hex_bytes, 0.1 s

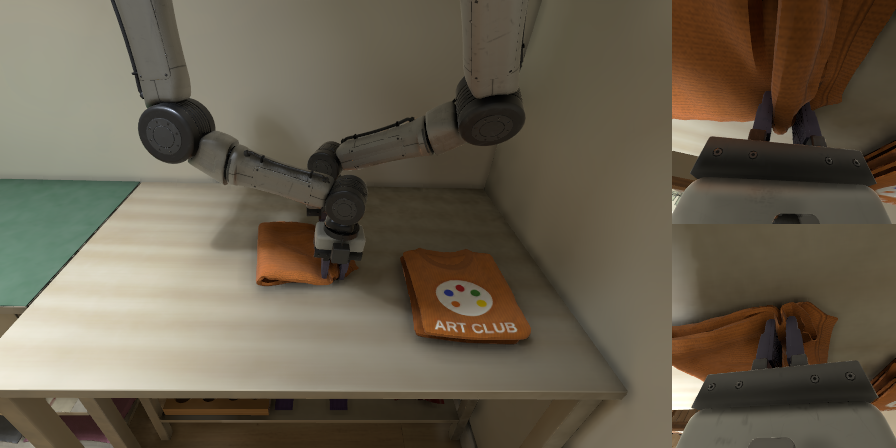R -8 502 701, -1 100 0, 100 1 7, 10. L 9 509 559, -13 99 -1, 99 13 7, 25. Base. Camera 1308, 2 57 82, 100 -3 0

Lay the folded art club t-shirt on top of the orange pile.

800800800800800800F178017E9806800800800C89800800800
